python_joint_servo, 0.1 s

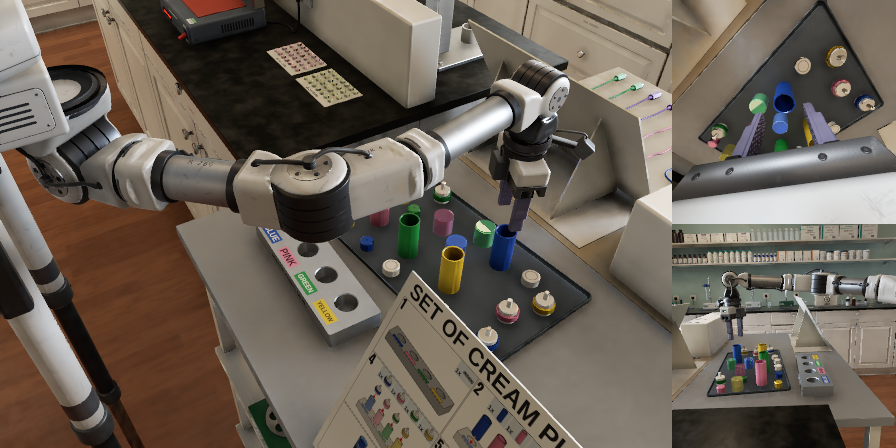R joints 56 94 -88 65 -87 94 -146, 826 -260 988, -1 0 -100, -42 -91 0, 54. Torso joints 677. Base. Camera 227 -790 1654, 34 66 -67, 87 -49 -3
arm.servo_j([0.984, 1.649, -1.538, 1.131, -1.510, 1.643, -2.556])
arm.gripper.move(0.054)
torso.move(0.677)
base.move(0.000, 0.000, 0.000)

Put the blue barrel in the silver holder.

arm.servo_j([0.988, 1.626, -1.553, 1.140, -1.523, 1.618, -2.553])
